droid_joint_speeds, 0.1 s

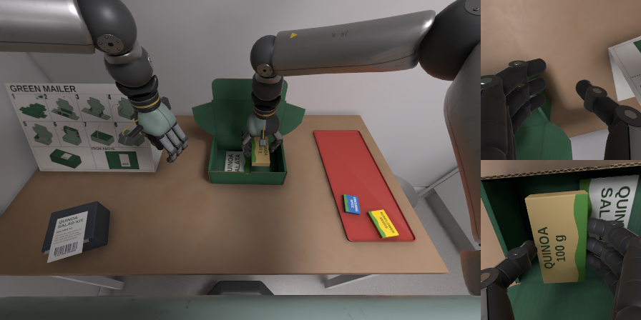R joints 109 14 -117 88 -69 19 75, 563 -66 910, 0 -1 -100, 2 100 -1, 53, tips 0 -36 145, 23 35 146, 0 35 146, -23 35 146. L joints 127 37 -120 114 -73 23 46, 488 201 995, 1 1 -100, 45 89 1, 34, tips 0 27 145, 23 -25 146, 0 -25 147, -23 -25 147. Torso joints 687. Base. Head 0 52. Camera 130 2 1407, 61 0 -79, 0 -100 0

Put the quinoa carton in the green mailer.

[-0.32, -0.06, -0.10, -0.13, 0.18, -0.25, -0.03, 0.70, 0.000, 0.000, 0.000, 0.000, 0.000, 0.000, 0.000, 0.000, 0.000, 0.000, 0.000, 0.000, 0.00, 0.01, 0.00, 0.01, 0.00, 0.00, 0.00, 0.73, 0.000, 0.000, 0.000, 0.000, 0.000, 0.000, 0.000, 0.000, 0.000, 0.000, 0.000, 0.000, 0.001, 0.000, 0.000, 0.00, 0.00, 0.00]
